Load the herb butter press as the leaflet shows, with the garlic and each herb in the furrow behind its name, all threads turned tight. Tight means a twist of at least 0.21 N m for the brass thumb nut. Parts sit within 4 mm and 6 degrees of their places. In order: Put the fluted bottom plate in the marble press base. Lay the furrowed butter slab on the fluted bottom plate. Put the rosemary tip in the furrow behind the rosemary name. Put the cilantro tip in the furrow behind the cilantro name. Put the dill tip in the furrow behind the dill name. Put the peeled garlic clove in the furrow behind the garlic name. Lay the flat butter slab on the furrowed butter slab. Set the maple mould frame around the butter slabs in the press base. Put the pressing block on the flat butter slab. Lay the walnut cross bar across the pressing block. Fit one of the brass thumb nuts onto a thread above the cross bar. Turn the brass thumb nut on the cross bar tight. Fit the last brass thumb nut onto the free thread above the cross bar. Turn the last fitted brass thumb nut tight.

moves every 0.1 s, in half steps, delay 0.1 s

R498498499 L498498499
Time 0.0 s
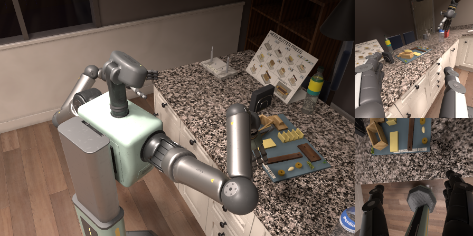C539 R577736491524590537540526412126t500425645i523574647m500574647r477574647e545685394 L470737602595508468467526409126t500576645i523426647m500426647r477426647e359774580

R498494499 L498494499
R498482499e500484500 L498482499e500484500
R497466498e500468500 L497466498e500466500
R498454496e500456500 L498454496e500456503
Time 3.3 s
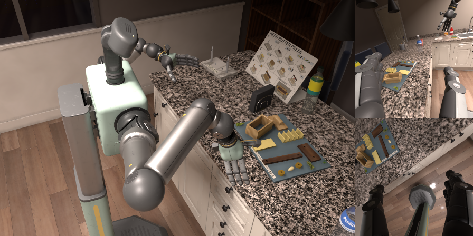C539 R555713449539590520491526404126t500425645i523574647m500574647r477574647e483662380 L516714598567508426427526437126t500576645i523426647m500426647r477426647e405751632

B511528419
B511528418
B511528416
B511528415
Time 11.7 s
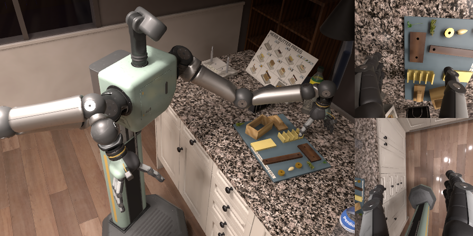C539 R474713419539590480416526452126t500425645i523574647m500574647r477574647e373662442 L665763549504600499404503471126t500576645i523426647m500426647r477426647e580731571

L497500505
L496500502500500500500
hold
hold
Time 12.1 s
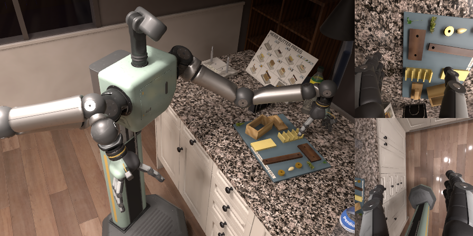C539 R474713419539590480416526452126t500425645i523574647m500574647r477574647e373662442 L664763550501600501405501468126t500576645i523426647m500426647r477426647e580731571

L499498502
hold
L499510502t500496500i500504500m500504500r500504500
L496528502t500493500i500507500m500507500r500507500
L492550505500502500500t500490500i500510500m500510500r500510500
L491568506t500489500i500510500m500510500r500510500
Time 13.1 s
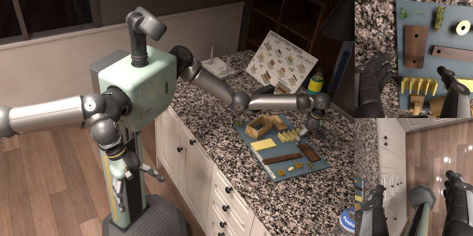C539 R474713419539590480416526452126t500425645i523574647m500574647r477574647e373662442 L663781551501600501405501469095t500559646i523446647m500446647r477446647e577738573

L497500501t500493500i500511500m500511500r500511500
Lt500492499i500504500m500504500r500504500
Lt500491499i500504500m500504500r500504500
Lt500491500
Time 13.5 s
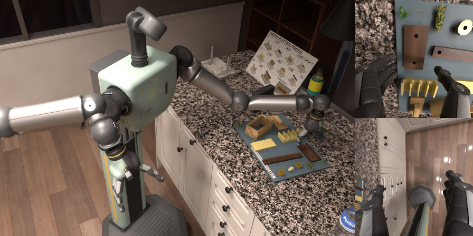C539 R474713419539590480416526452126t500425645i523574647m500574647r477574647e373662442 L663781550501600501405501469080t500553645i523455647m500455647r477455647e576739573

Lt500498500i500504500m500504500r500504500
L498496503t500488499i500509499m500509499r500509499
Lt500499500i500500499m500500499r500500499
Li500498500m500498500r500498500
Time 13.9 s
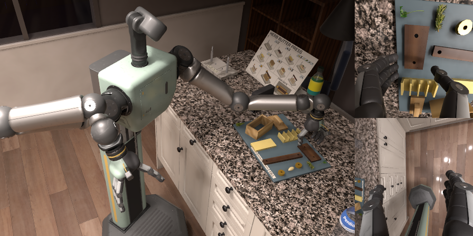C539 R474713419539590480416526452126t500425645i523574647m500574647r477574647e373662442 L663781551501600501405501469065t500543645i523461646m500461646r477461646e576739573

Lt500501500
hold
L499500502
L499512502
L497524501
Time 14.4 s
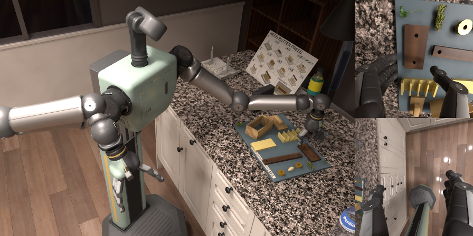C539 R474713419539590480416526452126t500425645i523574647m500574647r477574647e373662442 L663781551501600501405501469069t500545645i523458647m500458647r477458647e576739573

L496536502
L496540502498502499500
L499536502
L499524502
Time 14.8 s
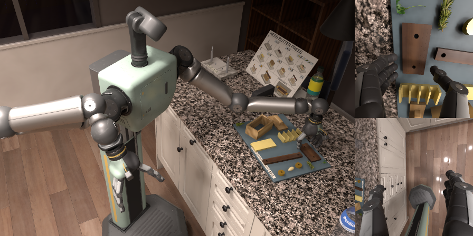C539 R474713419539590480416526452126t500425645i523574647m500574647r477574647e373662442 L662788551501600500405501470069t500545645i523458647m500458647r477458647e575741574

L499510502
hold
hold
hold
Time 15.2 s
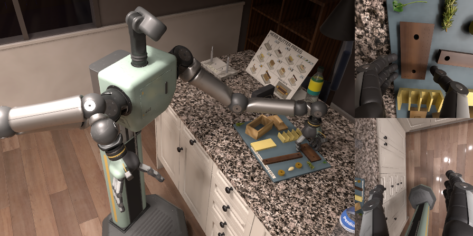C539 R474713419539590480416526452126t500425645i523574647m500574647r477574647e373662442 L662791550501600500405501470069t500544645i523458647m500458647r477458647e575741574

L499502502500500500500t500501500
L499502502501500503500
hold
L498502503499500502500
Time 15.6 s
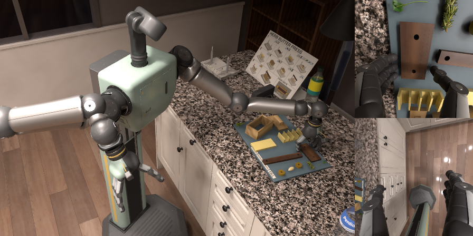C539 R474713419539590480416526452126t500425645i523574647m500574647r477574647e373662442 L663791550500600500405500470069t500545645i523458647m500458647r477458647e576739574

Lm500499500r500499500
hold
L496502502500500500500
L497502501501500498500
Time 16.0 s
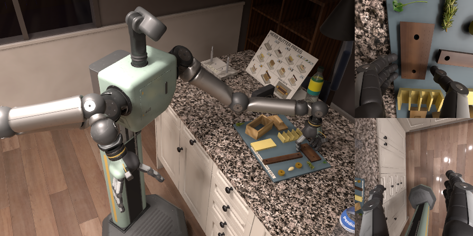C539 R474713419539590480416526452126t500425645i523574647m500574647r477574647e373662442 L663791550500600500405500470070t500545645i523458647m500458647r477458646e576740574

L497502501499500497500
L497502501499500497500
hold
L499502502
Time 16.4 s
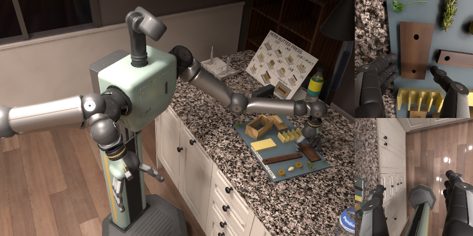C539 R474713419539590480416526452126t500425645i523574647m500574647r477574647e373662442 L662791550502600500405501470070t500545645i523457647m500457647r477457647e575741574

hold
hold
L498502503499500502500t500499500
hold
L499502502499500502500
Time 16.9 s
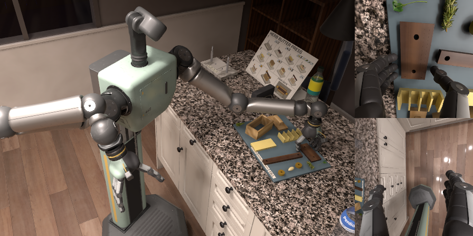C539 R474713419539590480416526452126t500425645i523574647m500574647r477574647e373662442 L662791550501600500405500470070t500545645i523457647m500457647r477457646e576740574

hold
hold
L496502502502500497500t500498500i500502500m500502500r500502500
L496502502503500495500t500494500i500505500m500505500r500505500
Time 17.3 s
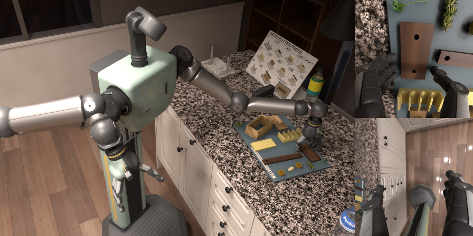C539 R474713419539590480416526452126t500425645i523574647m500574647r477574647e373662442 L663792550501600500405500470070t500544645i523457647m500457647r477457646e575741574

L496502502500500496500t500491500i500509500m500509500r500509500
Lt500489500i500505500m500505500r500505500
L499504502501500498500t500495500i500505500m500505500r500505500
Lt500495500i500505500m500505500r500505500
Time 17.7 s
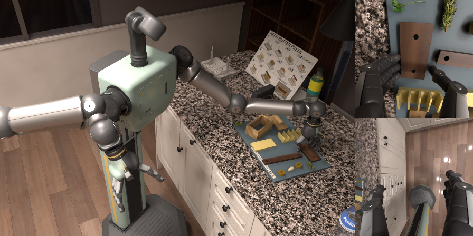C539 R474713419539590480416526452126t500425645i523574647m500574647r477574647e373662442 L662791550503600500405503470058t500540645i523464647m500464647r477464646e574742574

Lt500499500i500501500m500501500r500500501
Lt500496500i500501500m500501500r500501500
Lt500492499i500502499m500502499r500502499
Lt500491499i500503499r500503499
Lt500491499i500504499m500503499r500503499
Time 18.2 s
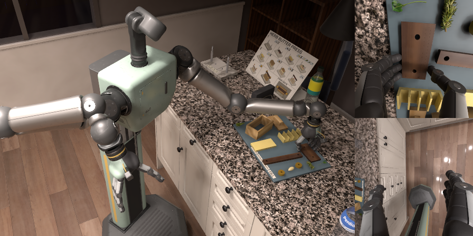C539 R474713419539590480416526452126t500425645i523574647m500574647r477574647e373662442 L662791550503600501405503470053t500537644i523467646m500467646r477467646e575742574

L500504504m500503500r500503500
L500500504
L500492504
L500476504499500494500m500504500
L498454503498500489500
L494428506496500483500t500493499i500504500m500504499r500504499
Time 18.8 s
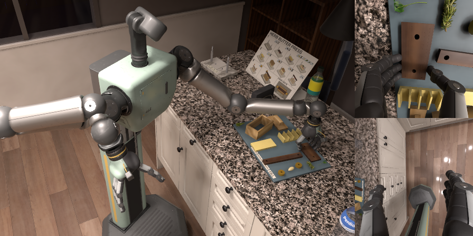C539 R474713419539590480416526452126t500425645i523574647m500574647r477574647e373662442 L662788551505600501405505470046t500532644i523469646m500469646r477468646e573744574

L491408514494500480500t500502501i500499501m500499500r500500501
L489410533497500479500r500499500
L490448531500500488500
L497482517500500496500
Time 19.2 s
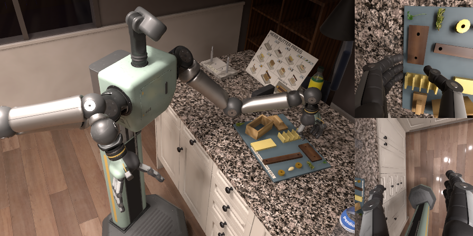C539 R474713419539590480416526452126t500425645i523574647m500574647r477574647e373662442 L661772554519598498406517470044t500531644i523469647m500469646r477469647e570749576

hold
hold
hold
hold
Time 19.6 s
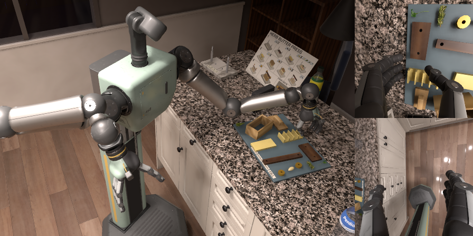C539 R474713419539590480416526452126t500425645i523574647m500574647r477574647e373662442 L661770556520598498407519470046t500533645i523469647m500469646r477469646e570749576

L501508498500500504500t500503500i500498500m500498500r500497500
L504520493501500510500t500506500i500494500m500494500r500494500
L509516486503500518500t500509500i500491500m500491500r500491500
L512508481502500523500t500510500i500490500m500490500r500491500
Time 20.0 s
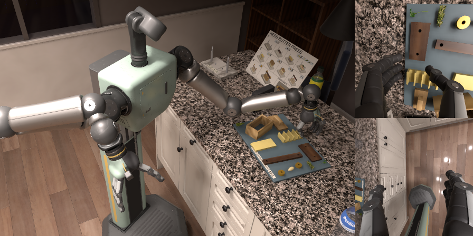C539 R474713420539590480416526452126t500425645i523574647m500574647r477574647e373662442 L661772555517599498406516470050t500535645i523467647m500467646r477466646e571748576

L508516484502500520500
L504536490500500514500
L499540497500500507500
L499530502
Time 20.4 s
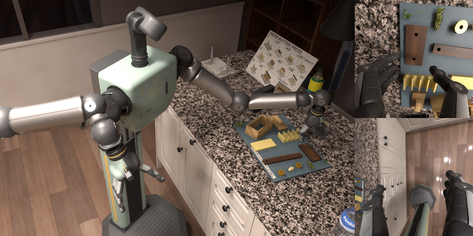C539 R474713419539590480416526452126t500425645i523574647m500574647r477574647e373662442 L663777551502600500405502470068t500543645i523457647m500457646r477458646e577738573

L499518502
hold
L497498501
hold
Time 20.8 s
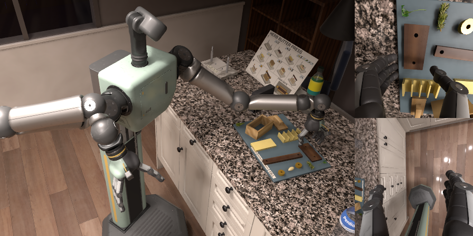C539 R474713420539590480416526452126t500425645i523574647m500574647r477574647e373662442 L664782551501600500405501470069t500544645i523457647m500457646r477458646e577738574

hold
L499508502500502500500
L499522502
L499534502
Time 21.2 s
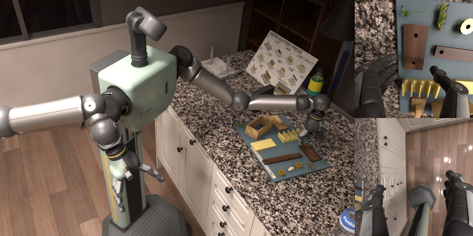C539 R474713419539590480416526452126t500425645i523574647m500574647r477574647e373662442 L663782551501600500404501470069t500544645i523457647m500457646r477458646e577738574

L500538500501500498500
L500532500
L499524502
L498510503
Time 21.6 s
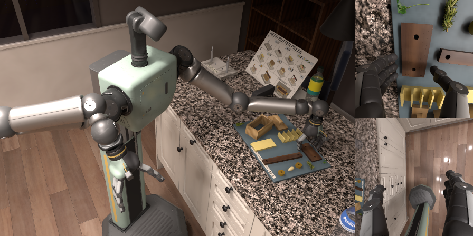C539 R474713419539590480416526452126t500425645i523574647m500574647r477574647e373662442 L664790551502600501404502471070t500544645i523457647m500457646r477458646e576739574

hold
hold
hold
L499502502499500502500
L499502502500500504500
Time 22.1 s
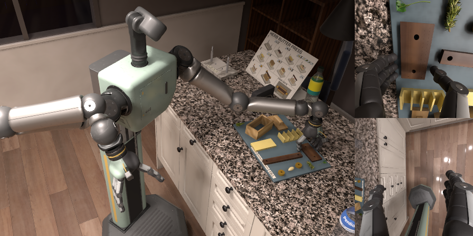C539 R474713419539590480416526452126t500425645i523574647m500574647r477574647e373662442 L664791551502600501404502471070t500544645i523457647m500457646r477458646e576739574

L497502501
hold
hold
hold
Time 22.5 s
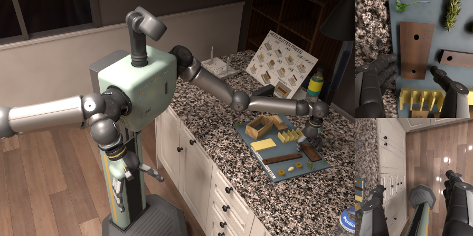C539 R474713419539590480416526452126t500425645i523574647m500574647r477574647e373662442 L664792551500600500404500471070t500545645i523457646m500457646r477458646e577738574

L499502502500500500500
L499502502499500497500
hold
hold
hold
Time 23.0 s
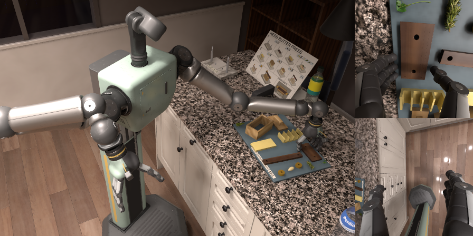C539 R474713419539590480416526452126t500425645i523574647m500574647r477574647e373662442 L664791551501600500404501471070t500545645i523457647m500457646r477458646e576739574

L497504501501500503500
hold
Li500501500
hold
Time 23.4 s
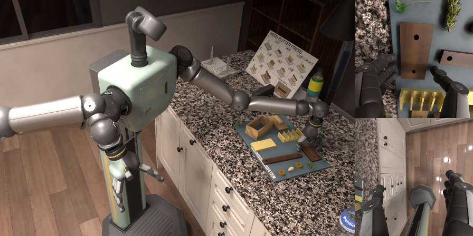C539 R474713419539590480416526452126t500425645i523574647m500574647r477574647e373662442 L664792551500600500404500471070t500545645i523456646m500457646r477458646e577738574

hold
L498502503498502499500t500496500i500504500m500504500r500504500
L498502503499502497500t500493500i500507500m500507500r500507500
Lt500489500i500510500m500510500r500510500
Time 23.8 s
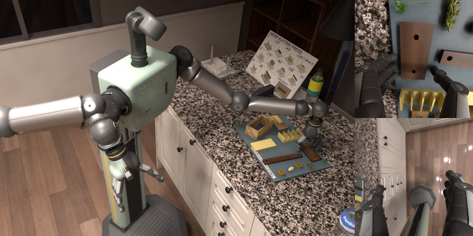C539 R474713419539590480416526452126t500425645i523574647m500574647r477574647e373662442 L664792551501600500404501471066t500544645i523460646m500460646r477460646e576739574

Lt500489500i500505500m500505500r500505500
Lt500495500i500505500m500505500r500505500
Lt500495500i500504500m500504500
Lt500499500i500501500m500500501r500500501
Lt500495500i500501500m500501500r500501500
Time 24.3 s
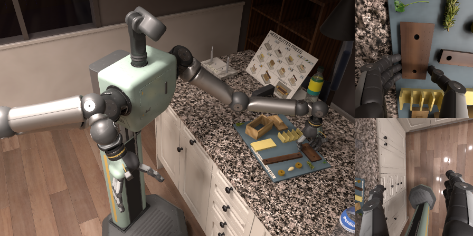C539 R474713419539590480416526452126t500425645i523574647m500574647r477574647e373662442 L663791551501600500404501471054t500538645i523466647m500466646r477467646e576739574

Lt500491499i500502500m500502500r500502500
hold
Li500504499m500504499r500504499
L499502502t500491499
L499498502
L501490503
L499474502499500494500
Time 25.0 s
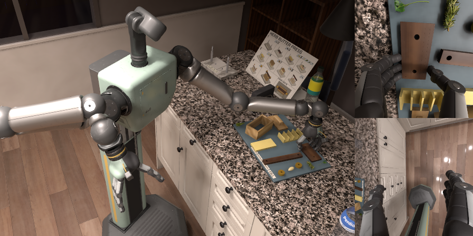C539 R474713419539590480416526452126t500425645i523574647m500574647r477574647e373662442 L664791551501600500404501471052t500537645i523466646m500467646r477467646e576739574

L498452503498500489500
L493428507497500482500
L493406515496500476500
L488406535496500476500
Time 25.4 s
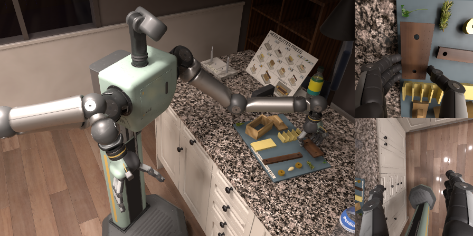C539 R474713419539590480416526452126t500425645i523574647m500574647r477574647e373662442 L663779552511599498405510471052t500536645i523466646m500467646r477467646e572745575

L483416560499500478500
L480438584503500481500
L477460597507500485500
L475470603509498486500
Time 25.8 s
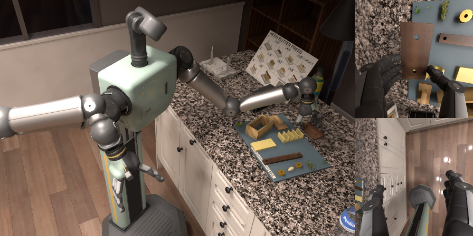C539 R474713419539590480416526452126t500425645i523574647m500574647r477574647e373662442 L661764563526597498407524471052t500536645i523466646m500467646r477467646e569751579

L475472603507498488500
L475472603507500488500
L474472604509500486500
L475474603507498488500e485516528
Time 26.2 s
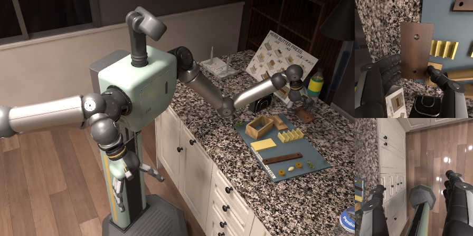C539 R474713420539590480416526452126t500425645i523574647m500574647r477574647e373662442 L656758586535593504411535472052t500536645i523466646m500467646r477467646e564757588

L474474604507498488500e487512525
L474474604510500488500
L475474603510500488500
L475474603507498488500
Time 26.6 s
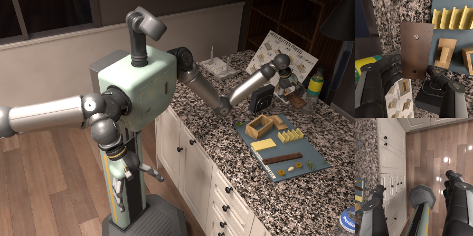C539 R474713419539590480416526452126t500425645i523574647m500574647r477574647e373662442 L651752609544589509415545474052t500536645i523466646m500467646r477467646e560761594

L475472603507498488500
L474472604509498486500
L472474603509498486500
L472474603509498486500
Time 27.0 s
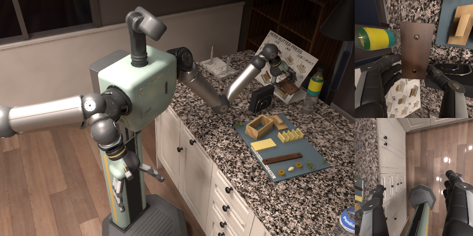C539 R474713420539590480416526452126t500425645i523574647m500574647r477574647e373662442 L646747631553584515420555477052t500536645i523466646m500467646r477467646e558761598

L475472603509498486500
L476474601507498488500
L476476594507498488500
L480482573506500490500
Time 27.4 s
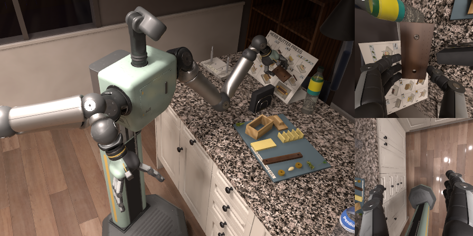C539 R474713420539590480416526452126t500425645i523574647m500574647r477574647e373662442 L641741654560577520426563479052t500536645i523466646m500467646r477467646e560760601

L486486548506500494500
L492492523
hold
hold
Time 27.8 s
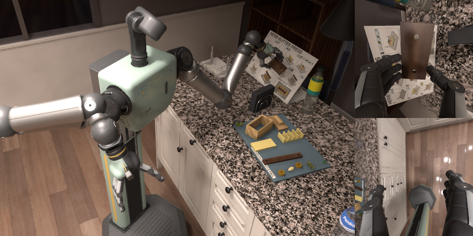C539 R474713420539590480416526452126t500425645i523574647m500574647r477574647e374662442 L638738665564573522429568482052t500536645i523466646m500467646r477467646e562758603

hold
L497498501
hold
B500500504
B500500517
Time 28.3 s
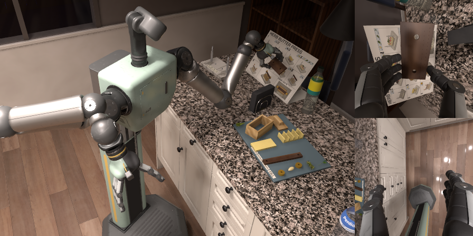C539 R474713420539590480416526452126t500425645i523574647m500574647r477574647e374662442 L638738665564573523429568482052t500536645i523466646m500467646r477467646e562758603

B500500535
L499500502498500499500 B500500550
B500500559
B500500564
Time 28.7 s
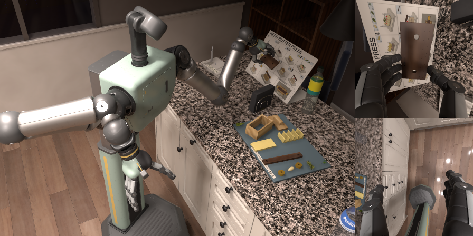C539 R486713422541590484421526444126t500425645i523574647m500574647r477574647e384662435 L627738682562573529431568475052t500536645i523466646m500467646r477467646e557758613

B500500558
B500501548
B500501534
L497496500 B500500516
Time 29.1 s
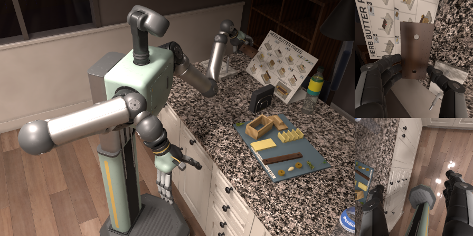C539 R509713430543590491432526431126t500425645i523574647m500574647r477574647e407662425 L602738710556573539437568463052t500536645i523466646m500467646r477467646e545758630

hold
hold
hold
hold
